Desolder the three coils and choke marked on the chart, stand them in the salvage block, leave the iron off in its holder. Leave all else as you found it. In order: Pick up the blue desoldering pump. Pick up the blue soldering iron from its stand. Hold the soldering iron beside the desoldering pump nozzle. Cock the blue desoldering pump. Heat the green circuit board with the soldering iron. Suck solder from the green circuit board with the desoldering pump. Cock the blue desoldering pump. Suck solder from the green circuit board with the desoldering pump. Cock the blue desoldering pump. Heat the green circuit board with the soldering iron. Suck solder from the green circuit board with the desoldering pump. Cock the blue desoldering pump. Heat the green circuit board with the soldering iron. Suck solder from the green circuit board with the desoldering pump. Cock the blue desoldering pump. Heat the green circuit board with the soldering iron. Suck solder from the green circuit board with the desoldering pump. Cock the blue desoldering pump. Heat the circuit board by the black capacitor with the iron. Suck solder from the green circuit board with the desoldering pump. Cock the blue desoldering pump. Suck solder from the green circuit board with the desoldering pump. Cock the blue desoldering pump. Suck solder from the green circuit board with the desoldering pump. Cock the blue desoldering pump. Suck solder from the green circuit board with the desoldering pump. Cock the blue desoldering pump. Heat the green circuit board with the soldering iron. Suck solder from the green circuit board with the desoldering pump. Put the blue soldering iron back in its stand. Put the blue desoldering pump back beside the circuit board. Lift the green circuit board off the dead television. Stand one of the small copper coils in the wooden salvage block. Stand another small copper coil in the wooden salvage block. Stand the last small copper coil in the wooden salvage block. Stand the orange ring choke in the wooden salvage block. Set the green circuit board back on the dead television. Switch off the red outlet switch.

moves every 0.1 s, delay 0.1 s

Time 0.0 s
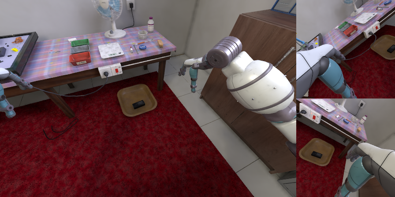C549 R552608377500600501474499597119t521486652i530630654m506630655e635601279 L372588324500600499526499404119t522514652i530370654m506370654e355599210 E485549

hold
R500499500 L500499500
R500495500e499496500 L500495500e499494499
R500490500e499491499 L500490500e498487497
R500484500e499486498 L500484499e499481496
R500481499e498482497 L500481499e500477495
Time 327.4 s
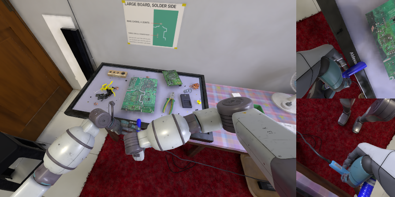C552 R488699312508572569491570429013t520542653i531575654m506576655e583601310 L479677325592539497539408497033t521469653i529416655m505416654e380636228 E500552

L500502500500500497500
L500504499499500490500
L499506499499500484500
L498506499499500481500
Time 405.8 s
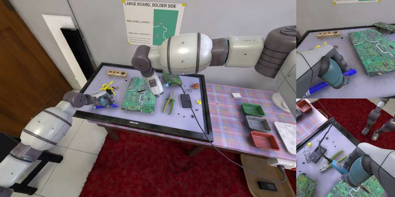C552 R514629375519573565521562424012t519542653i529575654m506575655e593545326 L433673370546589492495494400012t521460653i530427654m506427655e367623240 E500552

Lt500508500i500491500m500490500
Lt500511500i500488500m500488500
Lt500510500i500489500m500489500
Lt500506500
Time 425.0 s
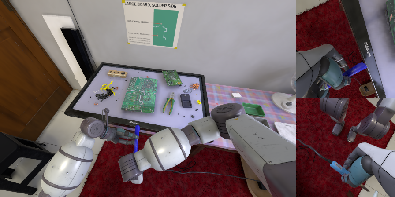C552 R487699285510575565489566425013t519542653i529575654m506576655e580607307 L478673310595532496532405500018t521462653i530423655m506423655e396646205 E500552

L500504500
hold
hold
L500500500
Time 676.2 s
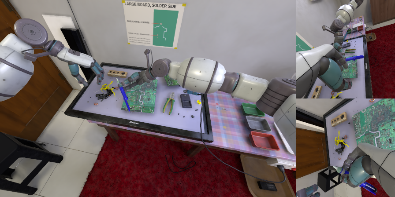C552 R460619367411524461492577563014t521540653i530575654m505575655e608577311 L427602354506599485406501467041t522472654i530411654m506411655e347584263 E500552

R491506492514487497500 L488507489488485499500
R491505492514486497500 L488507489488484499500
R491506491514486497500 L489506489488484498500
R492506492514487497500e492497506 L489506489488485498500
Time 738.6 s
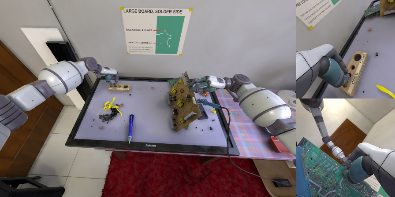C552 R562628367420560507440420493000t521551652i529569653m506569653e636607261 L430665416499600497432497427000t521457653i524428655m509444579e374585297 E500552

L502507503
L501507502
hold
hold
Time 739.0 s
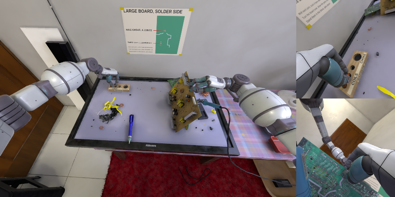C552 R562628367420560507440420493000t521551652i529569653m506569653e636607260 L430668417499600497432497427000t521457653i524428655m509444579e376586298 E500552

hold
hold
L499501499
L499502499
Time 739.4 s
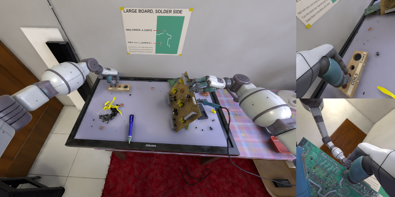C552 R562628367420560507440420493000t521551652i529569653m506569653e636607261 L430668417499600497432497427000t521457653i524428655m509444579e376586298 E500552

L499503499
L500504500
hold
hold
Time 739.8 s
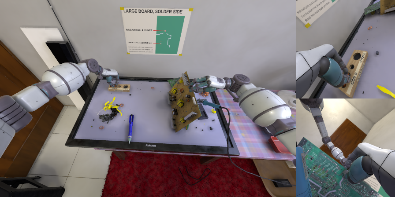C552 R562628368420560507440420493000t521551652i529569653m506569653e636607261 L430669417499600497432497427000t521457653i524428655m509444579e376587298 E500552

hold
Lt501494498i501506498
Lt500498500i500502500
Lt500501500i500499500
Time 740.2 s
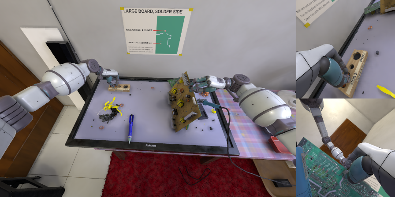C552 R562628367420560507440420493000t521551652i529569653m506569653e636607261 L430669417499600497432497427001t522457653i524428655m509444579e377587298 E500552

hold
Lt500501500i500499500
Li500499500
Lt500503500i499497500
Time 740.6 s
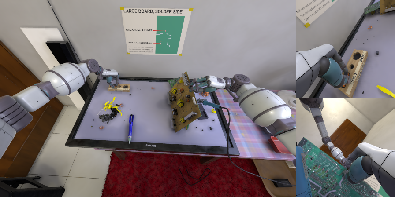C552 R562628368420560507440420493000t521551652i529569653m506569653e636607261 L430669417499600497432497427003t521459654i524427655m509444579e376587298 E500552

Lt500507499i499492499m500501503
Lt500505499i499491499m500503505
Lt500503500i499495500m500501509
Lm500500507
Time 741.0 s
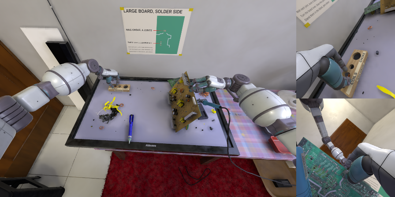C552 R562628367420560507440420493000t521551652i529569653m506569653e636607261 L430669417499600497432497427012t521465653i523419654m509447583e377587298 E500552

Lm500499505
L500499500i500501500m500500503
L499496500i500502500m500500503
Rt501522492i500482492 L499491499i500501500m500500503
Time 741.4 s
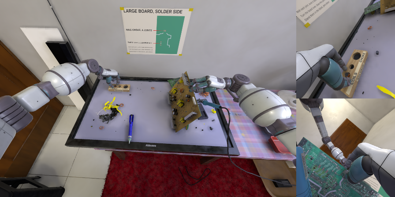C552 R562628367420560507440420493000t521551652i529569653m506569653e636607261 L430669417499600497432497427013t521465653i523418655m509446590e377587298 E500552

L500485499m500499502
L500482500e495490501
L500487500e496491502
L500494500
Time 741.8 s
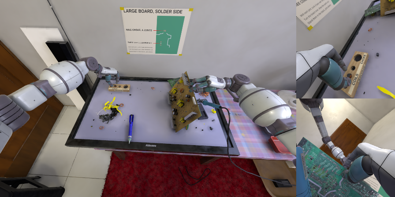C552 R562628368420560507440420493000t522551652i531569654m506569653e636607261 L430663417499600498432497427012t521465653i523419655m509446593e374584298 E500552

hold
hold
hold
L504494500
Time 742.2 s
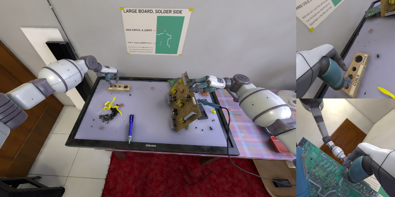C552 R562628368420560507440420493000t522551652i531569654m506570653e636607261 L430663417499600497432497427012t521465653i523419655m509446593e374584298 E500552

L510489498499500499500
L522488494495495496500
L532493488491490493500
L539495485489487491500
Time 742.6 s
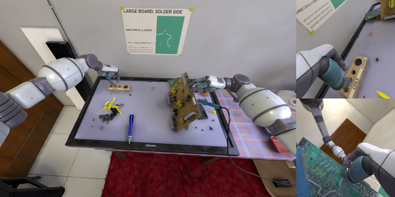C552 R562628368420560507440420493000t522551652i531569654m506570653e636607261 L436660416503600493435496424012t521465653i523419655m509446593e375583299 E500552

L539495484488487491500
L538494484488487492500e504500503
L538494484488486492500e504500503
L538493483488486492500e504501502
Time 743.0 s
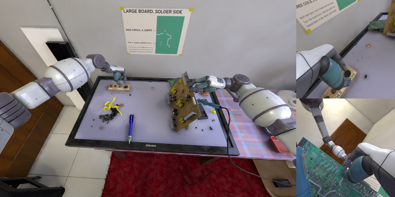C552 R562628368420560507440420493000t522551652i531569654m506570653e636607261 L452657409517596479450490414012t521465653i523419655m509446593e376584300 E500552

L537493483488486492500e505503502
L535493483488487493500e505503502
L535493483488487493500e505504502
L535492483488486493500e505503502
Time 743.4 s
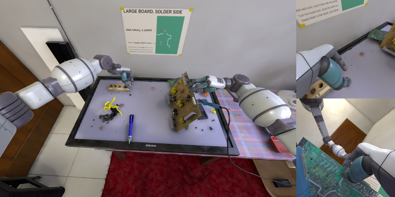C552 R562628368420560507440420493000t522551652i531569654m506570653e636607261 L468654402531590469466480408012t521465653i523419655m509446593e378585300 E500552

L534493483487486493500e505503502
L533492483487486494500
L532492483487486494500
L532491482488485495500
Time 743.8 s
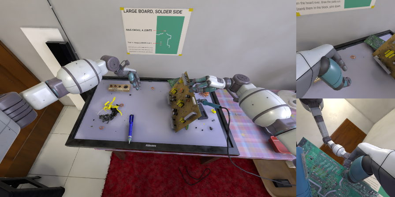C552 R562628368420560507440420493000t522551652i531569654m506570653e636607261 L482651394546580461482466408012t521465653i523419655m509446593e381586301 E500552

L532492482488485495500
L531492482487486495500
L529492482487486495500
L528491482487486496500e505502502
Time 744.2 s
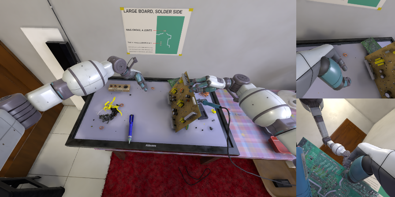C552 R562628368420560507440420493000t522551652i531569654m506570653e636607261 L496647387560569459498451413012t521465653i523419655m509446593e383589302 E500552

L527492482488485496500e505501502
L527491482488485496500
L526492481487486496500
L525492481487486497500
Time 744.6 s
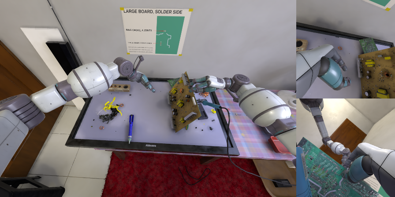C552 R562628368420560507440420493000t522551652i531569654m506570653e636607261 L507644380572559463512437423012t521465653i523419655m509445593e385591302 E500552

L524492482487485497500
L523492481488485497500
L522492481488485498500
L521492481487485498500
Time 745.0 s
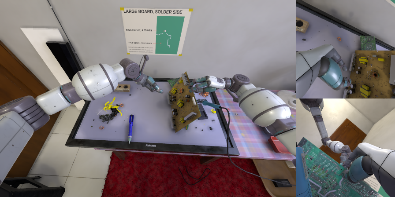C552 R562628368420560507440420493000t522551652i531569654m506570653e636607261 L517640373581549470524424439012t521465653i523419655m509445593e388593302 E500552

L521492481487485498500e507504502
L519493480487485498500e506504502
L518492480488485498500
L517492480488485499500
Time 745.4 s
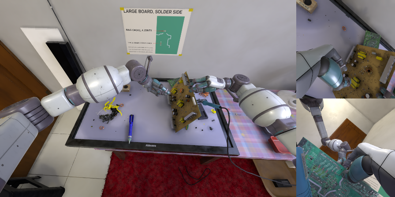C552 R562628368420560507440420493000t522551652i531569654m506570653e636607261 L526636366588543480532414460012t521465653i523419655m509445593e390595302 E500552

L516493480488485499500
L516493480488485499500
L514493479488485499500
L514494481489486499500
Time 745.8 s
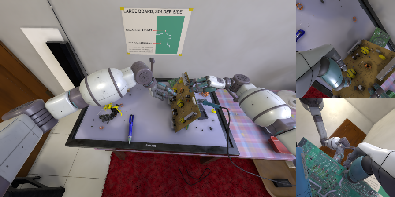C552 R562628368420560507440420493000t522551652i531569654m506570653e636607261 L531634359592539492537409480012t521465653i523419655m509445593e393598302 E500552

L514496483490488499500
L516499488493491500500
L515502493496495500500e512503504
L516505497e513502505
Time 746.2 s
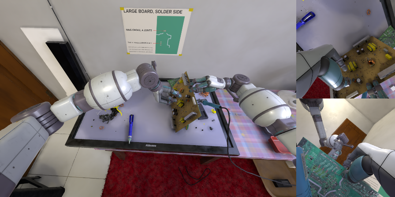C552 R562628368420560507440420493000t522551652i531569654m506570653e636607261 L538632353592538504538408499012t521465653i523419655m509445593e398601303 E500552

L516506500e513502505
L516507501
L515506500
L510504500
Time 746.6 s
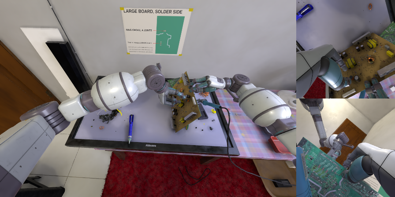C552 R562628368420560507440420493000t522551652i531569654m506570653e636607261 L545635353593538503538407500012t521465653i523419655m509445593e404603304 E500552

hold
hold
hold
hold
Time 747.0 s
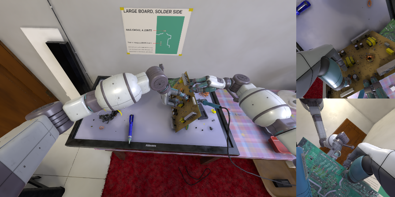C552 R562628368420560507440420493000t522551652i531569654m506570653e636607261 L546635353592538503538407500012t521465653i523419655m509445593e405603304 E500552

L506501501
L512503502
L514504501
L510504501
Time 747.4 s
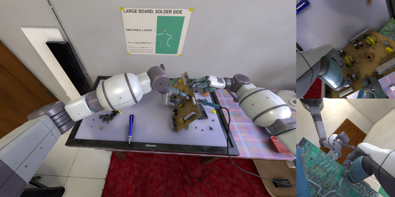C552 R562628368420560507440420493000t522551652i531569654m506570653e636607261 L549636353593538503538407500012t521465653i523419655m509445593e408604305 E500552

L506502500
hold
hold
hold
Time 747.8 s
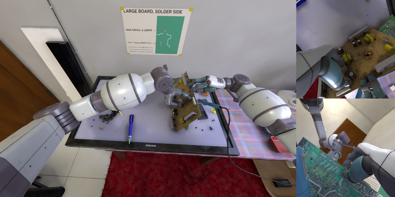C552 R562628368420560507440420493000t522551652i531569654m506570653e636607261 L552637354592538503538407500012t521465653i523419655m509445593e410604306 E500552

Lt500496500i500503500
L499499500t500494500i500505500
Lt500494500
Lt500495500i500505500
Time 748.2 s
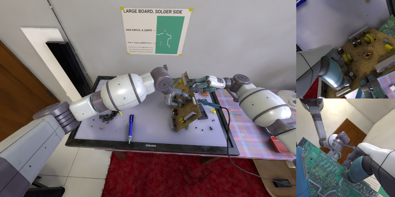C552 R562628368420560507440420493000t522551652i531569654m506570653e636607261 L551637354592538504538407500006t521461653i523423655m509445593e409604306 E500552

Lt500495500i501505500
Lt500495500i501505500
Lt500499500i500501500
Lt500496498i500504498m500500499
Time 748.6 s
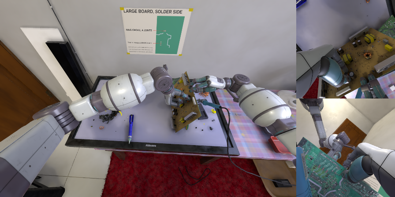C552 R562628368420560507440420493000t522551652i531569654m506569653e636607261 L551637354592538504538407500001t521457654i524427655m509445593e409604306 E500552

Lm500500496
Lt501494498i501505499
Lm500500496
Lm500500497
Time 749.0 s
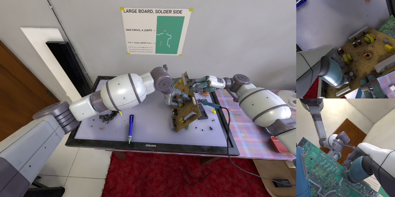C552 R562628368420560507440420493000t522551652i531569654m506570653e636607261 L551637354592538504538407500000t521457653i524427655m509445589e409604306 E500552

Lm500500497
hold
hold
Lt501492499i501508498m500500498
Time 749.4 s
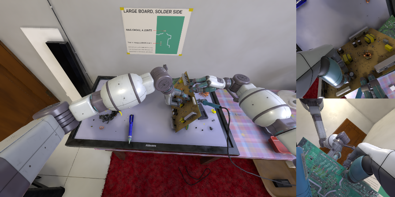C552 R562628368420560507440420493000t522551652i531569654m506570653e636607261 L551637354592538504538407500000t521457653i524427655m509445586e409604306 E500552

Lt501492498m500500497
L498499499i501509497m500500496
L495498499t501492498m500500496
L491496499
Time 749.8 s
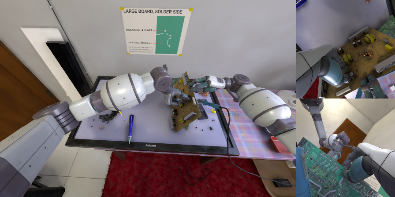C552 R562628368420560507440420493000t522551652i531569654m506570653e636607261 L551636354592538504538407500000t521456653i524428655m509445582e408604305 E500552

L487494499i501508498m500499498
L480491499e482492498
Rt502522491i498481491 L476490499
L483492500
